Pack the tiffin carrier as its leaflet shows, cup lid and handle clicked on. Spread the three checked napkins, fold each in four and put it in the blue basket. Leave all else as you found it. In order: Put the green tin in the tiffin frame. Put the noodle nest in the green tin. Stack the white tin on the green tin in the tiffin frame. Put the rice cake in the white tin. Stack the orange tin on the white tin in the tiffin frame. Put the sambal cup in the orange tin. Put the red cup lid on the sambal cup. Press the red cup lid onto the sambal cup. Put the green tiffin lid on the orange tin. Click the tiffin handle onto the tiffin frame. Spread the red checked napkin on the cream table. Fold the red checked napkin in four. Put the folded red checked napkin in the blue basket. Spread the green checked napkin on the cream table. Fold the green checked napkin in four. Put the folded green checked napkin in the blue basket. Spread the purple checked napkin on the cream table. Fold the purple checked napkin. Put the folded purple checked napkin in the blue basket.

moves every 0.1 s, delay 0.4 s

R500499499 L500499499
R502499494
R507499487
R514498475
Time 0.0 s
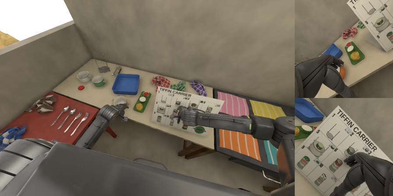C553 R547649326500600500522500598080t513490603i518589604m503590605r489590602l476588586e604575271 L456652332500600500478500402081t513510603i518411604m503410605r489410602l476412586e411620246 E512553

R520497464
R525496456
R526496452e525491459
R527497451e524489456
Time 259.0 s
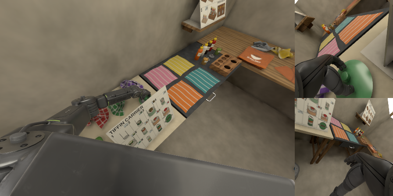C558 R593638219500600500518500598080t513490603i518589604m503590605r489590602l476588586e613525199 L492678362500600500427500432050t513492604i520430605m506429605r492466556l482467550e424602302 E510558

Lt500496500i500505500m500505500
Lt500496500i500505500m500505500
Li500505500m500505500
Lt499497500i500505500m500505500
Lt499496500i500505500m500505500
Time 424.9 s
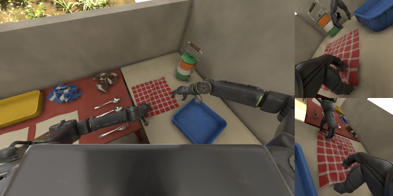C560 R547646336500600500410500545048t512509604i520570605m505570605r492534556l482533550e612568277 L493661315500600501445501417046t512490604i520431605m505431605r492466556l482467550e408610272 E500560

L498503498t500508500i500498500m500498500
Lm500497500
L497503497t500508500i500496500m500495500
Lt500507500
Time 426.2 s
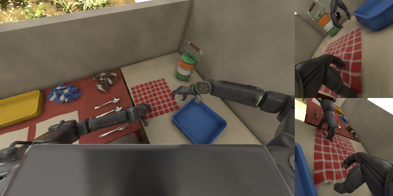C560 R547646336500600501410500545048t512509604i520570605m505570605r492534556l482533550e612568277 L492661314500600501445501417067t512503605i520424605m505423605r492466556l482467550e407610272 E500560

Lt502478499m500508499
Lt502488498i500506499m500506499r500500498l501500498
Lt501495499i500507500m500507500r500500498
Lt500499499i500505500r500500498l500500498
Lt500501500m500503501r500500498l500500498
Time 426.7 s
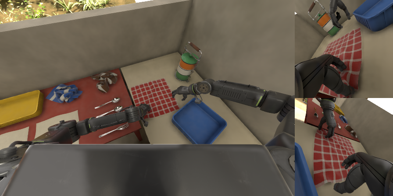C560 R547646336500600501410500545048t512509604i520570605m505570605r492534556l482533550e612568277 L492660314500600501445500417035t512484605i519437605m505436604r492466553l482467548e407610272 E500560

Lm500502501r500499498l500499499
Lm500501501
Lt500502501i501501501r500499500l500499501
Lr500500501
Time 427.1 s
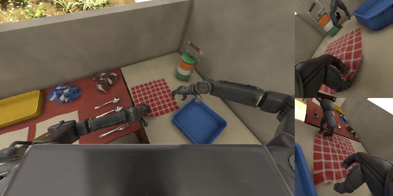C560 R547646336500600501410500545048t512509604i520570605m505570605r492534556l482533550e612568277 L492661314500600501445501417023t513479603i519443604m505443604r492466551l482467546e407610272 E500560

L499499499r500500502l500500502
L499499499i500501500m500501500r500500502
L499497499r500500502l500501502
L499493499
L499487499i500501500r500500501
L499484499l500500501
L499483499t500503500i500493500m500493500r500500502l500500501
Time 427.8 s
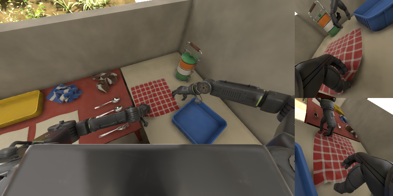C560 R547646336500600500410500545048t512509604i520570605m505570605r492534556l482533550e612568277 L492660314500600501445501417023t513480604i520445605m505445605r492466552l482466547e407610271 E500560

L499485499t500509500i500487500m500487500l500500501
L500488499t500514500i500482500m500483500l500500501
L499492499t500515500i500484500m500484500r500501501
hold
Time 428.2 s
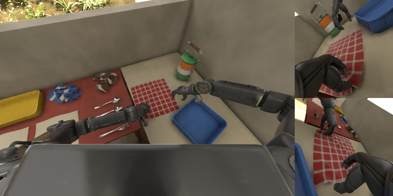C560 R547646336500600501410500545048t512509604i520570605m505570605r492534556l482533550e612568277 L492657314500600501445501417023t513481604i520445605m505445605r492466553l482467548e406609272 E500560

Li500495500
hold
hold
hold
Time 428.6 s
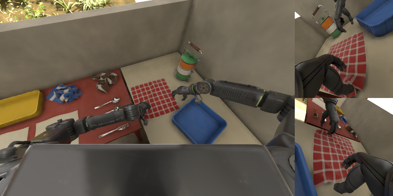C560 R547646336500600500410500545048t512509604i520570605m505570605r492534556l482533550e612568277 L492653314500600501445501417056t513495604i520426605m505426605r492466555l482467549e406609273 E500560

R497500497500497500500t500506500i500495500m500495500 L499500500501499499500t500493500i500504500m500505500
R494500494500494500500t500511500i500490500m500489500 L498500500502499499500
R490501491500490500500t500512500i500488500m500488500 L497500500504498498500i500504500m500505500
R487501489500486500500t500511500i500488500m500488500 L497499500505498497500i500504500m500503500
R486502487500484500500t500501500i500498500m500499500 L496499500506497496500t500490500i500504500m500504500r500500499
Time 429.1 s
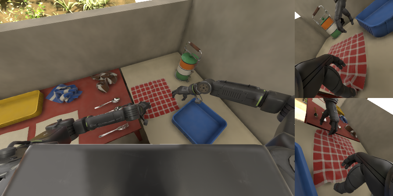C560 R547646336500600500410500544046t512510604i520569605m505569605r492534556l482533550e612568277 L492653314501600501445502416061t513497604i520424605m505424605r492467555l482467549e406609273 E500560

R485503487500483500500t501509498i500495499m500496499r500500498l501500499 L496500500506497496500t500499500i500501500m500502500r499500500
R485503486500483500500t500502500i500497500m500497500r500500499l501500501 L496500500506497496500i500501500
R485503486499483500500t500503500r500500501 L496500501506497497500
R485503486499483500500t500501500i500499500m500499500r500500501l500500501 L496500501506497497500
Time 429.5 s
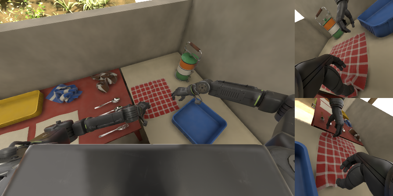C560 R544646333500600501405500531021t512522605i520556606m505556605r492534556l482533550e611569278 L491653314503600506447507415048t513490604i520429605m505430605r492467555l482467549e404609270 E500560

R485502487499483500500t501512497i499494498m500494498r500500499l500500498 L496500501507497496500
R485502487500483500500t500501500i500498500m500499500r500500499l500500499 L496500500507497496500
R485502487500483501500t501507498i499495499m500495499r500500499 L496500500507498496500
R485503486500483500500t499495502i501503501m500502501r500500501l500500501 L496500500506498496500
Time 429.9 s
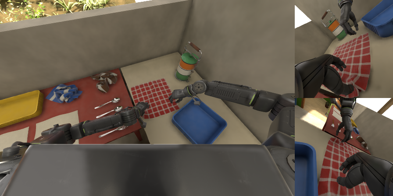C560 R539648328500600500401500512015t513525604i520553605m505553605r492534556l482533550e608571280 L490653315507599513451515414047t513490604i520430605m505431605r491467555l482467550e403610267 E500560

R485504486500484500500 L496500501506497497500
R487506488500487500500m500503501 L496500501506497497500
R490509490500490500500e492504508 L496501501505497497500
R494513491 L497504500
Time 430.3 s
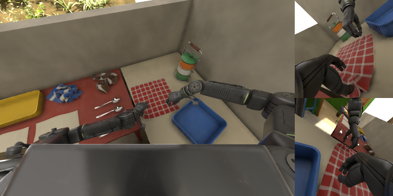C560 R534648324500600500400500492005t513531603i519549605m505550604r492534555l482533549e606574283 L489653316511597521454524414048t513490604i520430605m505431605r491467555l482467550e401611263 E500560

R497515493500497500500 L499506499502499499500
R498517493 L499508499
R498517494 L500508499
R499515495 L500507499
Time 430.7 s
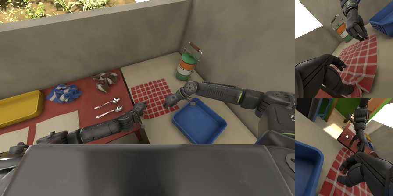C560 R531651321500600500402500479013t512526605i520553605m505552605r492534555l482533550e603575285 L488653317514595527458530414048t513490604i520430605m505431605r491467555l482467550e401611260 E500560

R499512495 L500505499e500499502
R499507497
hold
hold
